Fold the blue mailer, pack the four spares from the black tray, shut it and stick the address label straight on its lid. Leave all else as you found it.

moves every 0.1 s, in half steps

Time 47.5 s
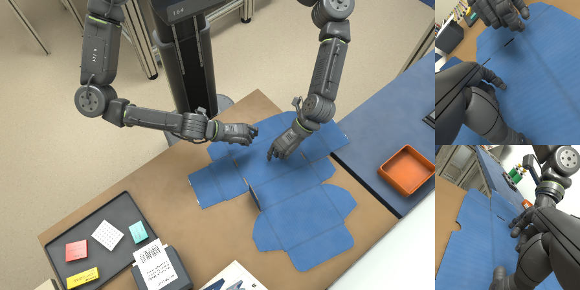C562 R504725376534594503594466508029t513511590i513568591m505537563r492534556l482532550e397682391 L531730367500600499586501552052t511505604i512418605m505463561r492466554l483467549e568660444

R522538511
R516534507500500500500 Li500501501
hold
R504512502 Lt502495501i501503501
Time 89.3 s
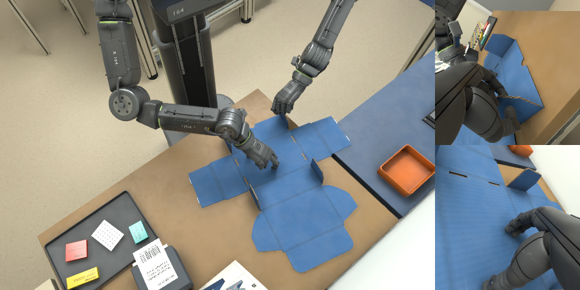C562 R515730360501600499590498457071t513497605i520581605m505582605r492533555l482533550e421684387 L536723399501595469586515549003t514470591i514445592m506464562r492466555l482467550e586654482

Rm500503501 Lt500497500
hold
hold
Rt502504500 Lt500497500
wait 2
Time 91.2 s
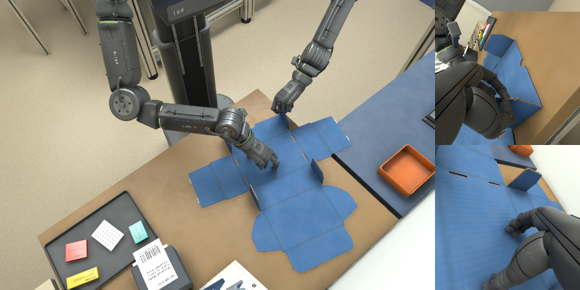C562 R515730360501600499590499457071t512498605i520581605m505581605r492533555l482533550e421684387 L536723400501595469586515549000t514461587i516449591m506463554r492466549l482467544e586654482

Rt503504500 L502500492
Rt501503501i500498501m500498501 L504494488504498502500
Rt501508501i500495501m500495500r500501498l500500498 L507486478506498502500t505488492r500499499l500499499
Rt501513501i500492501m500492500r500500497 L511480468508498504500
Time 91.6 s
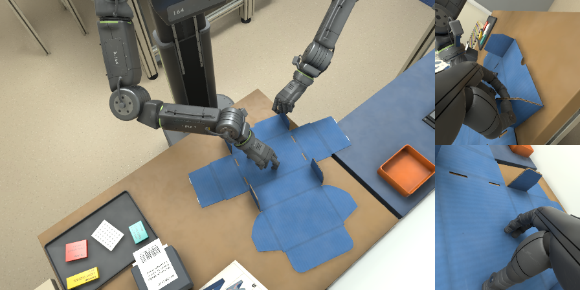C562 R515730360501600499590499457070t512497605i519579606m505581605r492534554l482533549e421684387 L536722398501596471586514550000t515461588i516449591m506462553r492465548l482466543e586653482

Rt501517501i500492501m500491500 L516476457510500506500
Rt501519501i500492501m500491501r500500498l501500498 L520476447512500506500
Rt501516502i500493501m500492501r500500498 L523480437514498505500
Rt502512501i500495501m500497501r500500498l501500498 L525486429516498505500
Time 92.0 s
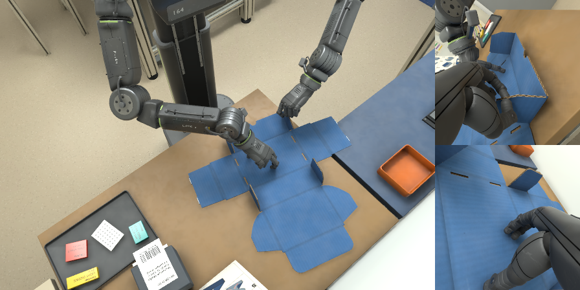C562 R515730360501600499590499457067t511499605i519578606m504578605r492534552l483533547e421684387 L539718392498597478586513550000t515461586i516449591m506462553r492465547l482465543e586653476

Rt502508501i500498500m501498501r500500498l500500498 L527496425516498507500t503489494i502515490r499499499
Rt502506501i500499500m501499501r500500498l500500498 L527508425516498507500
Rt502505501m501500501 L523516431516498507500
Rt501503501i500501500r499501499l500501499 L520522439514498505500t504490496e473512439
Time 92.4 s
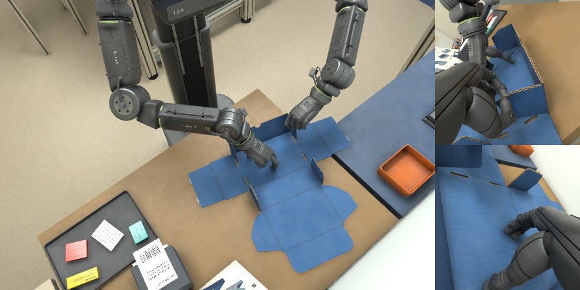C562 R515730360501600499590499457067t511498605i520578606m505577605r492534550l483533545e421684387 L543718381494599487585512551000t515461586i516449592m506462553r491464547l482465542e582655466

Rt501502500m500502501 L516526451512498504500
Rt501501500r499501501l500501501 L512526459510498504500
Ri500502500r500500502l500500502 L507522472
Rt501501500m500503501r500500503
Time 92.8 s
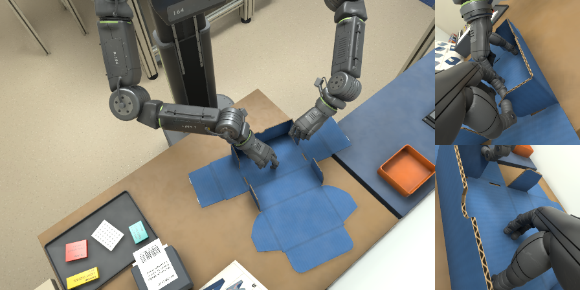C562 R515730360501600499590499457067t512497605i520577606m505577605r491534551l482534546e421684387 L546721376492599492585511552000t515462588i516450591m506462553r491464547l482465542e578657458

Ri500503499l500499502 L492500500498498498500t504488494
Rt501500500r500500502 L483488517494498496500
L475480533490498494500
Rt501501500m500504501r500500501l501500501 L468478543486498495500
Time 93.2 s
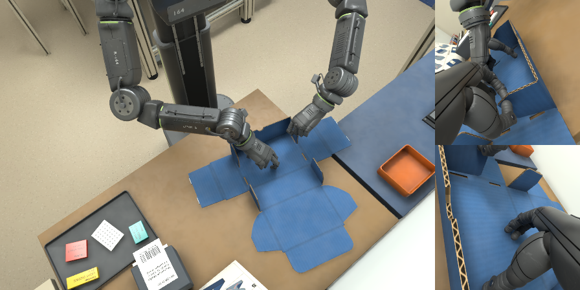C562 R516730360501600500590499457069t512496604i520580605m505576604r492534553l482533548e421684387 L544719379494599488585511552000t514463589i516450591m506462553r491464547l482465542e580656461

Rr500500501 L468484547486498497500t505487492
L470490545488500496500
Rr500500501l500500501 L479496531t506486490i502513491
hold
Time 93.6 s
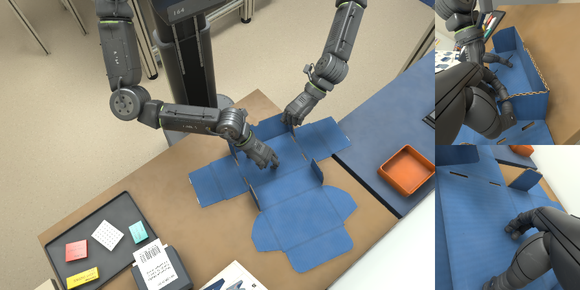C562 R516730360501600499590499457069t512496604i520581605m505577604r492534554l482533549e421684387 L540717386497598482585512551000t514463590i516450590m506462553r491464547l482465542e584654469

hold
hold
Lt506485488i502512492
hold
Lt504492495i501507497
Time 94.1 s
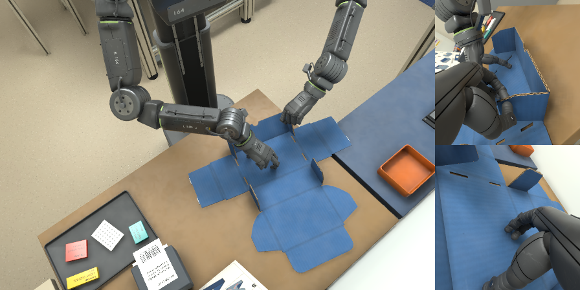C562 R516730360501600499590499457070t512496604i520581605m505577604r492534554l482533549e421684387 L540717386497598482585512551000t514463590i516450590m506462553r491464547l482465542e584653470

R494528500 Lt500500501i500501500
L496496496t500501500i500499500
L496490498t500502500i500498500
L500474498t500503500i499497500e506482502
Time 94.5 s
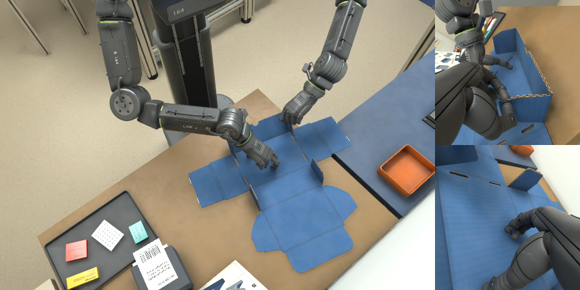C562 R516730360501600499590499457070t512496604i520580605m505576604r492534554l482533549e422684387 L539716386497598482585513551000t513465590i516449591m506462553r491464547l482465542e584653470

L504450498t500503500i499497500e510470508
L526438499t500512500i499491500m500501503r500501503l500501501e513466515
L560442500t500517500i498486500m500500505l500501504e513472523
L596464498500498502500t500519501i498483502m500500505r500502506e511482530
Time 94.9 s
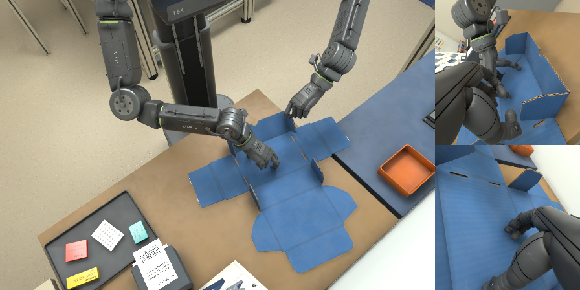C562 R516730360501600500590499457070t512496604i520580605m505576604r492534554l482533549e422684387 L545707386497598481585512551015t513478590i514438591m506463556r491465549l482466545e586649472

L620490497502494504500t499514501i498489500m500500505r500500504l501501506
L626518495504486506500t499509500i499496500m499500504r500500503
L624544493508478508500m499501504r500500502
L616566489510472510500i500501500
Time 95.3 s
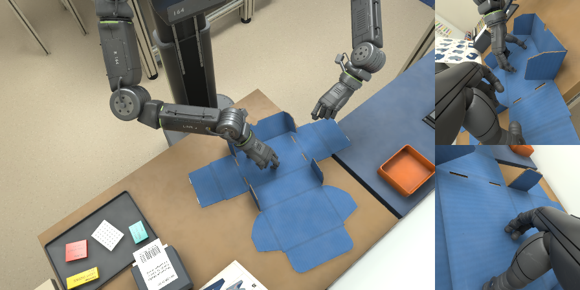C562 R516730360501600499590499457070t512496604i520580605m505576604r492534554l482533549e422684387 L565710386494599484580514558030t512489591i513431591m505463561r491465553l482467549e586649474

L612580487510466512500r500500501l500500501
L596586488510466512500r500500501
L572586489508472510500
L544584492506482506500
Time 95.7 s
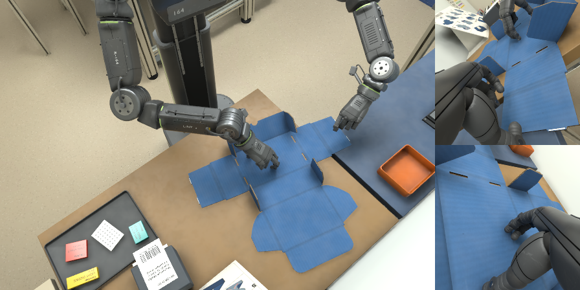C562 R516730360501600499590499457070t512496604i520580605m505576604r492534554l482533549e422684387 L580723384489599488568516571030t512490591i513432591m505464562r491465555l482467550e583657470

L518576493r500501501
L502560496
L496536496500498498500
hold
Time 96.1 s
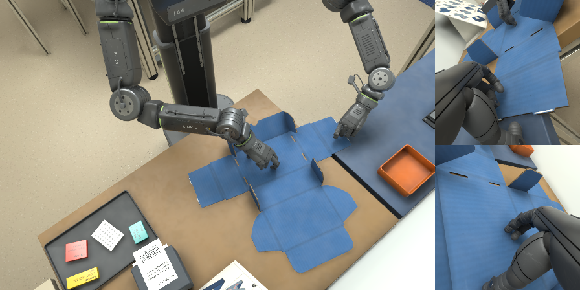C562 R516730360501600499590499457070t512496604i520580605m505576604r492534554l482533549e422684387 L581732384489599488566516573030t512490591i513432591m505464562r491466555l482467550e579662466

L498506498
hold
hold
L496504496502500498500e500494496
L492508494504500498500e500492492
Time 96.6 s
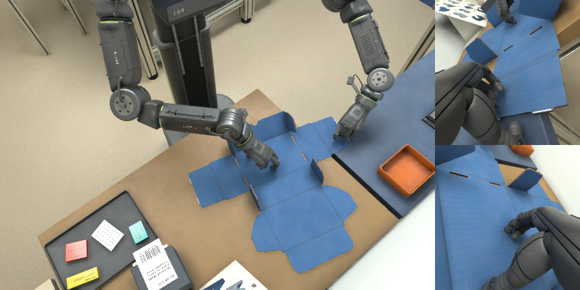C562 R516730360501600499590499457070t512496604i520580605m505576604r492534554l482533549e422684387 L581732384490599488566516573030t512490591i513432591m505464562r491466555l482467550e579663466

L486508493504500496500
L482506491504500496500
L482504491t501500500
L484504493
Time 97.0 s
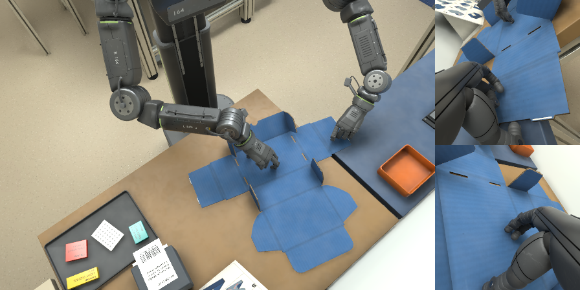C562 R516730360501600499590499457070t512496604i520580605m505576604r492534554l482533549e422684387 L579733383492599490566513574029t512489591i513432591m505464562r491466555l482467550e579661465

L488502494
L492500496498500502500
L494496496494500506500t502499500
L494490496492500508500
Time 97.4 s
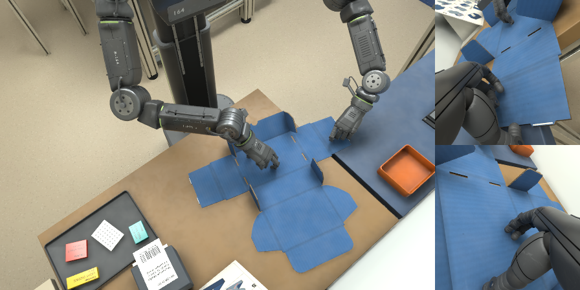C562 R516730360501600499590499457070t511496604i520580605m505576604r492534554l482533549e422684387 L578733382491599490566514574030t511490591i513432591m505464562r491466555l482467550e579661465

L492482496492500508500
L490474496490500508500t503498499
L488466494488502510500
L484462495487502513500t504497499
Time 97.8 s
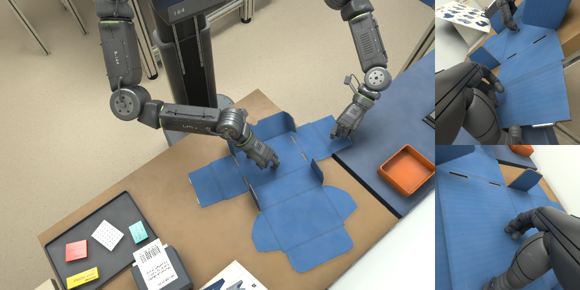C562 R516730360501600499590499457070t511496604i520580605m505576604r492534554l482533549e421684387 L578729382487598484566520573031t511491591i513432591m505464562r491466555l482467550e580662468

L480458491487502515500
L474458489485502517500t504496498
L467456487481504519500t505496498
L461458486479506521500
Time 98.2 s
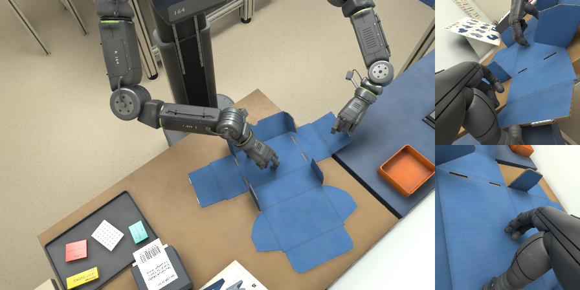C562 R516730360501600499590499457070t511496604i519580605m505576604r492534554l482533549e421684387 L576722381479595477565532569031t512491591i513432591m505464562r491466555l482467550e581661471

L453466484475508525500t505496498
L445476482473510529500
L439484478473510529500
L435486477477512525500e472546491
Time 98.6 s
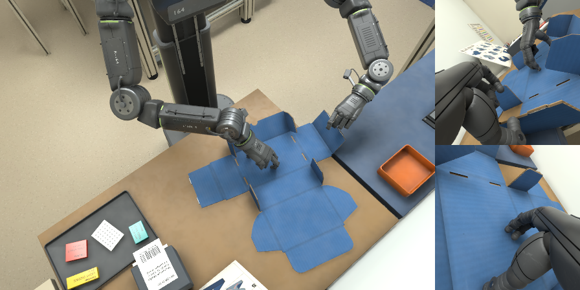C562 R516730360501600499590499457070t511496604i520581605m505577604r492534554l482533549e421684387 L568715379465587466563549560024t514484589i513432591m505464562r491466555l482467550e580664472

L431478475483512519500t503504501e476540491
L429460471487512515500t501504501
L417448467490512510500t500504501
L402448462494512508500t499503500
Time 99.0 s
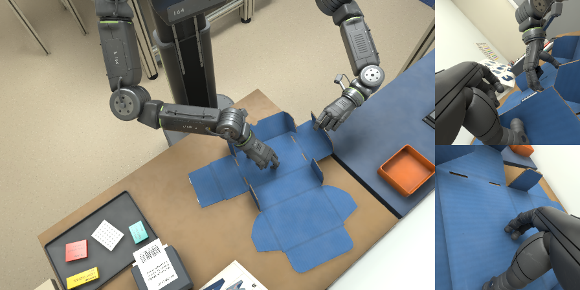C562 R516730360501600499590499457070t512496604i520580605m505576604r492534554l482533549e421684387 L557710375455580461562559552029t516489590i513432591m505464562r491466555l482467550e577669470

L388460457496512506500
L392474456498512504500t498501500e482504461
L447474478500506502500
L516466505500500500500t498500500
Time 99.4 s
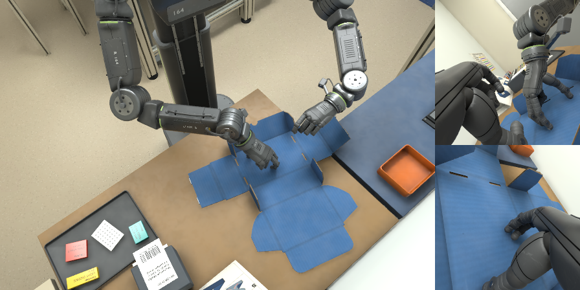C562 R516730360501600500590499457070t512496604i520580605m505576604r492534554l482533549e422684387 L540704368450579463563562547030t514490591i513432591m505464562r491466555l482467550e575670465

L577464529502494496500
L608470542504490494500
L618484545508488490500e534462543
L618494545511488488500
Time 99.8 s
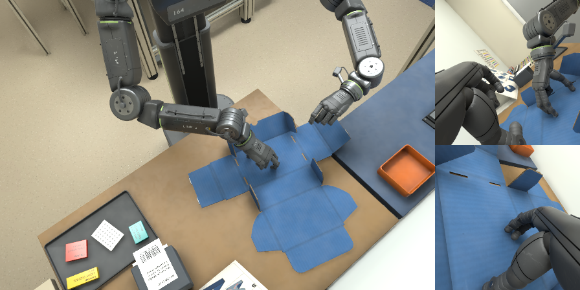C562 R516730360501600499590499457070t512496604i520580605m505576604r492534554l482533549e422684387 L555699374455581462563559551030t513490591i513432591m505464562r491466555l482467550e579665471

L616500543511490488500
L608502540511492488500
L577502527
L541502514506498494500
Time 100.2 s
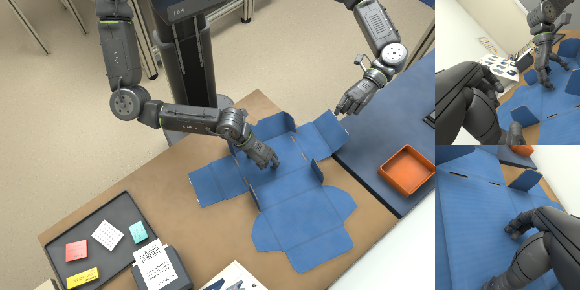C562 R516730360501600499590499457070t512496604i520580605m505576604r492534554l482533549e422684387 L573699381462586465564552557030t513490591i513432591m505464562r491466555l482467550e583661475

hold
hold
hold
hold
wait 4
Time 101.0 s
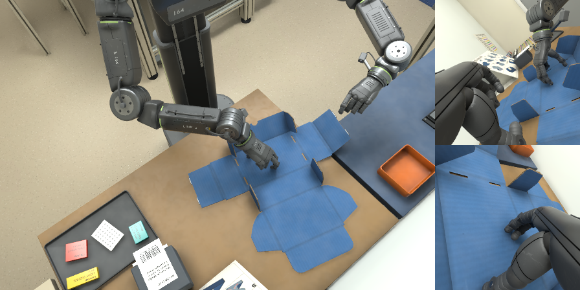C562 R516730360501600499590499457070t512496604i520580605m505576604r492534554l482533549e422684387 L575699382463587466564550558030t513490591i513432591m505464562r491466555l482467550e583660475

L508528500510498490500
L516556503519494481500
L518580503523496477500e495500482
L512590502521498479500e491506476
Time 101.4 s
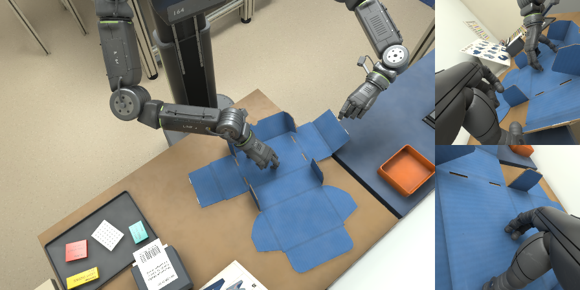C562 R516730360501600499590499457070t512496604i520580605m505576604r492534554l482533549e422684387 L577708383472592474567539563030t513490591i513432591m505464562r491466555l482467550e582660474

L502590498513502483500
L490582494511504488500
L461552486513510483500
L435520475519514477500
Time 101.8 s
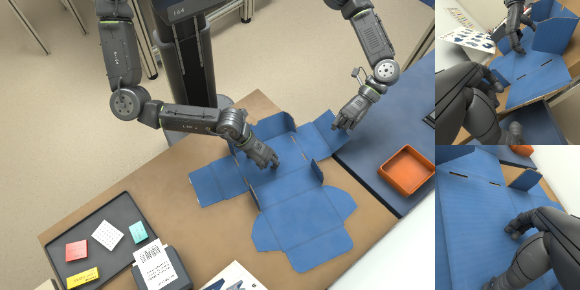C562 R516730360501600499590499457070t512496604i520580605m505576604r492534554l482533549e422684387 L575720382479596482572528563030t513490591i513432591m505464562r491466555l482467550e580663469

L425500469521514471500
L435498475521514473500
L460502492515510479500
L482506507511508488500
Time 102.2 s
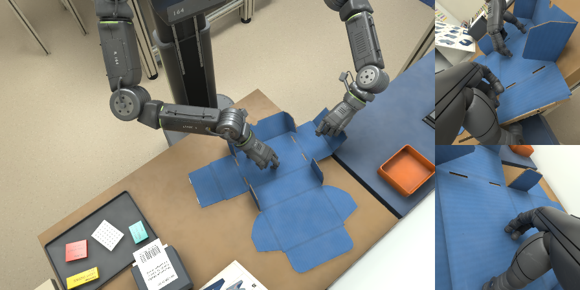C562 R516730360501600500590499457070t512496604i520580605m505576604r492534554l482533549e422684387 L566720379491599493579511560030t513490591i513432591m505464562r491466555l482467550e580660464

hold
L500502508
hold
L498500500
hold
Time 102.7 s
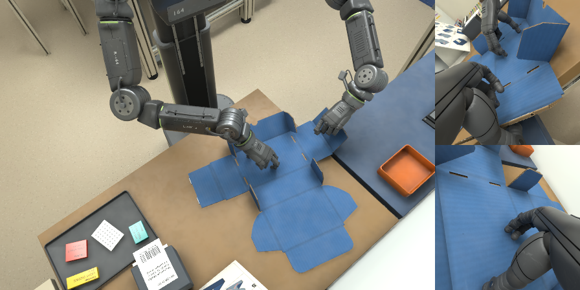C562 R516730360501600499590499457070t512496604i520580605m505576604r492534554l482533549e422684387 L566721381493600495580509559030t513490591i513432591m505464562r491466555l482467550e580659464

hold
Lt501495500i501505500
hold
Lt500498500i500505500
Lt499502500i500505500
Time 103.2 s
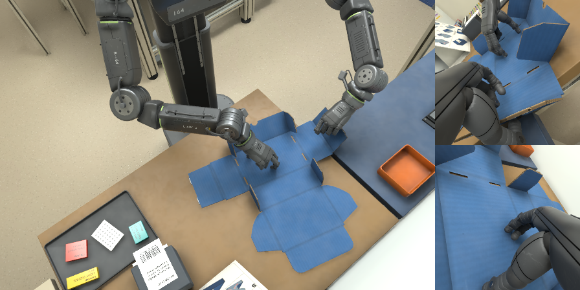C562 R516730360501600499590499457070t512496604i520580605m505576604r492534554l482533549e422684387 L566721381493600495580509559024t513487591i514437591m505464562r491466555l482467550e580659464

Li500505500
Lt500502500i501505500
Li500505500
Li500505500
